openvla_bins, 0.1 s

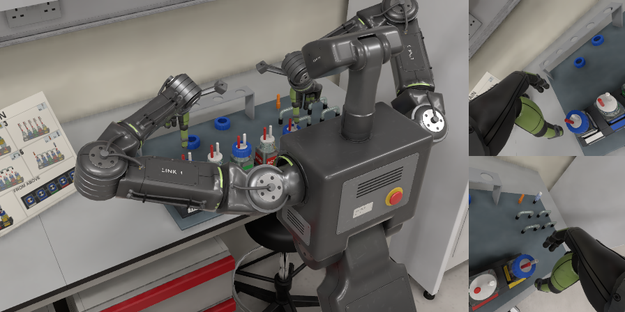R 186 -127 1544, 2 80 60, 37 -56 74, 63, tips 11 8 124, 25 85 126, 7 86 126, -10 41 59, -22 40 53. L -148 -60 1406, -1 76 65, 44 59 -68, 79, tips 15 1 124, 24 -94 126, 7 -94 125, -10 -40 66, -21 -40 59. Base. Camera 1038, -2 -80 -60

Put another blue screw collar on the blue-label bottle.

141 123 126 128 105 110 164 128 128 128 128 128 128 128 128 128 128 129 128 128 128 128 129 120 149 133 106 109 211 128 128 128 128 128 128 128 128 128 128 128 128 128 128 128 128 128 128
